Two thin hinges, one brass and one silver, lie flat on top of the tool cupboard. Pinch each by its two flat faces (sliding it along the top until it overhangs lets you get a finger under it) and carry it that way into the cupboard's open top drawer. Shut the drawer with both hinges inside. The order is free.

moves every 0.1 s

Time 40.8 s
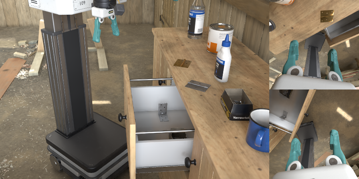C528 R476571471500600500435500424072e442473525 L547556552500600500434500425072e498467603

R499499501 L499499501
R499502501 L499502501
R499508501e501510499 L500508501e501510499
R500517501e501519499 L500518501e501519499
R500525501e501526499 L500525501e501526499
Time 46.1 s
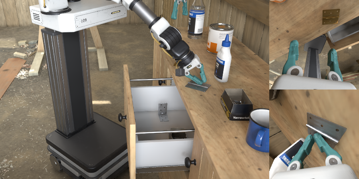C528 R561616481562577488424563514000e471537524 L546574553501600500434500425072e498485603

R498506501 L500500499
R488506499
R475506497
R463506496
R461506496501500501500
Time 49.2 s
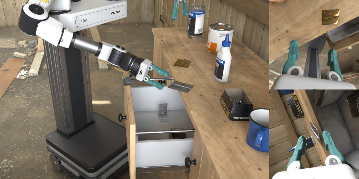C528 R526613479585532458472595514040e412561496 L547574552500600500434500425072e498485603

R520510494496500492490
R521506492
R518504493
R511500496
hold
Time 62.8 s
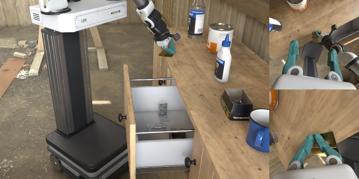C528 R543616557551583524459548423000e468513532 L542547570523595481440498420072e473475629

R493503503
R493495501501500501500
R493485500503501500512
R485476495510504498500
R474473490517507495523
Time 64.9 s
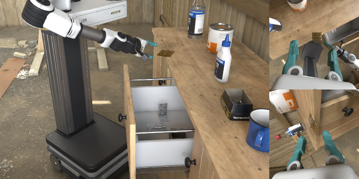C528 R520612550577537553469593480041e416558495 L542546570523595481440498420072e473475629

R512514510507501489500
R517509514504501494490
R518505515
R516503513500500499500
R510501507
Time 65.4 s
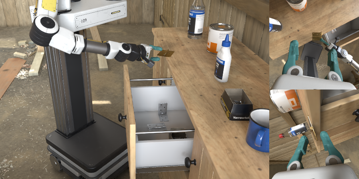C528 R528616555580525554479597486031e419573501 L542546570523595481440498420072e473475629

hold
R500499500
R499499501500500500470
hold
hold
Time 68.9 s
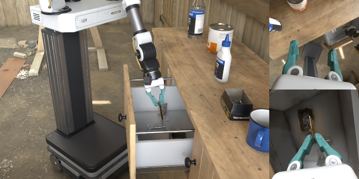C528 R522642480523589461403522494002e479536542 L542546570523595481440498420072e473475630

R500550498488502500500
R500542500
R499536501497500500500
R499526501
R499514502
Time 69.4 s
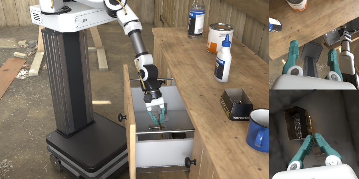C528 R523660479521584451402521494002e479561549 L542547570523595481440498420072e473475630

R499504501
hold
hold
hold
R499501500
R499503500
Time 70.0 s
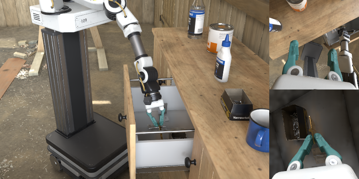C528 R523663480521584451402521493002e479563549 L542547570523595481440498420072e473475630

R499505500
R499499500
R499497501
hold
hold
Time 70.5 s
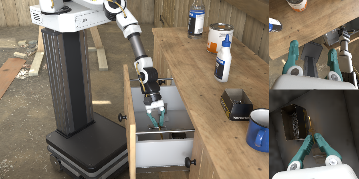C528 R523663480521584451402521493002e478563549 L542547570523595481440498420072e473475630

hold
hold
R499499500500500500514
hold
hold
hold
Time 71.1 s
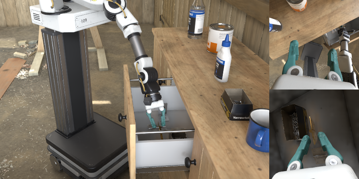C528 R523663480521584451402520493019e478563549 L542547570523595481440498420072e473475630

R499499501500500500516
R495500500500500502500
R490501499499500505511
R487504499499500507500
R487508499499500507500
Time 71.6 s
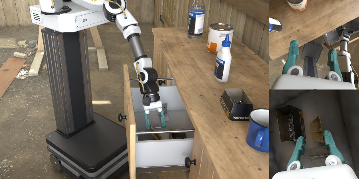C528 R520664479517585450401515493045e478565550 L542547570523595481440498420072e473475630

R488511500500500507500
R489511499499500507500
R490504501
R491495504
R493483510
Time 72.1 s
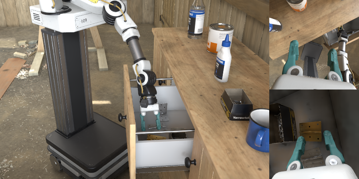C528 R515666480509586449400507493045e477568552 L542547570523595481440498420072e473475630

R496474515
R497478514500500501500
R498487508
hold
hold
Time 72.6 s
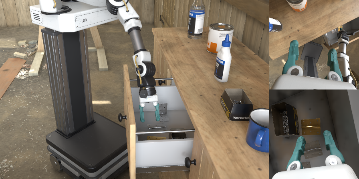C528 R514660484509586449400506493045e481559557 L542547570523595481440498420072e473475630

hold
R499481500500500500494
R499461500500500500485
R500442500
R499436500500500500476
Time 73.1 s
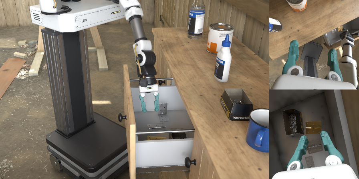C528 R514645484509586449400506493022e483547558 L542547570523595481440498420072e473475630

R499433500
R496433500501501500490
R483440498506500499500
R466453496512499498500
R449474494518498496497e463433438
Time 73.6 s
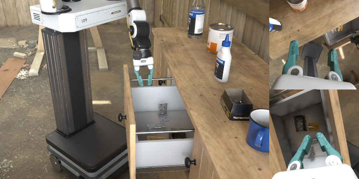C528 R507619484511590458401509492007e478518555 L542547570523595480440498420072e473475629

R439491493522497495489
R436503493524497495500
R440509494524496494500
R458523497522497494500
R479536500517497495500
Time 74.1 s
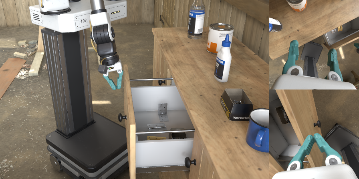C528 R483622482521597489402520493000e453503522 L542546569523595480440498420072e473475630

R499540502512498497500
R511532503508499498500
R520518504504500498500
R526507505502500496500
R534500505501500490500
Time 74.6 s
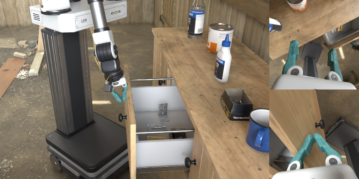C528 R487635483525597502403525494000e454516513 L542546569523595481440498420072e473475630

R541499505502500483500
R544499505502500480500
R544498505501500479500e471523472
R543498505501500479500e472529474
R542497505502500479500e471537475
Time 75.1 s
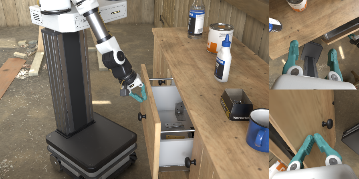C528 R507636485553585504415553494000e444525503 L542546569523595481440498420072e473475629

R542497504502500479500e472544478
R541496504502501479500e476545484
R539496503501501482500e486541491
R534497503501501486500e497534498
R531498503500500490500e504527502
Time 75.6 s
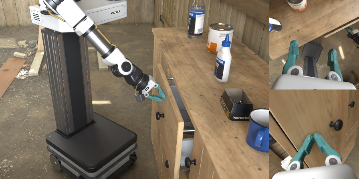C528 R526635485575566505434575496000e436543497 L542546569523595481440498420072e473475630

R528499504500500492500
R524499504500500494500
R520498503
R515498503500500498500
R511499502
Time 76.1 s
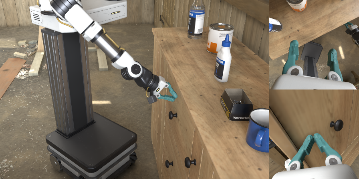C528 R538635486581559506441581496000e441550499 L542547569523595481440498420072e473475630

R505499502
hold
R499499501
hold
hold
R489499499
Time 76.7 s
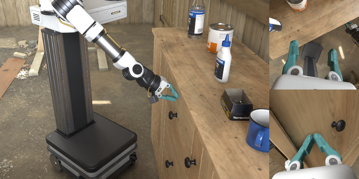C528 R539635486581559505442581496000e442551500 L542546570523595481440498420072e473475630

R477498498500500500540
R465493497500500500540
R460487497500500500540
R461476497500500500540
R467469498500499500540
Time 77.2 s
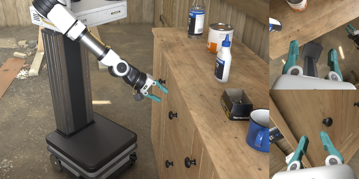C528 R526632485581559505441581496029e426547495 L542546569523595481440498420072e473475630

R477467500500499500532
R486472500
R493482501
hold
hold
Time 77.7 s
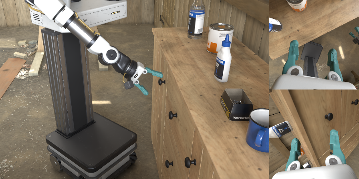C528 R518620485581559505441581496072e419536494 L542546569523595481440498420072e473475630

hold
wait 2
R500499501
R501499501
hold
hold
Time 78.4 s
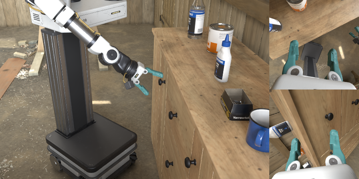C528 R518620485581559506441581496072e419536494 L542546569523595481440498420072e473475630

hold
hold
hold
hold
hold
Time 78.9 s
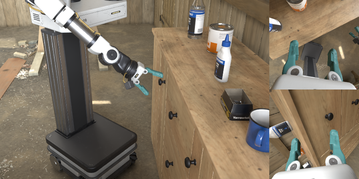C528 R518620485581559506441581496072e419536494 L542546569523595481440498420072e473475630

hold
hold
hold
hold
hold
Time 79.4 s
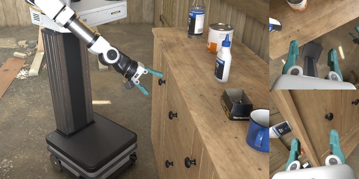C528 R518620485581559506441581496072e419536494 L542546569523595481440498420072e473475630

done
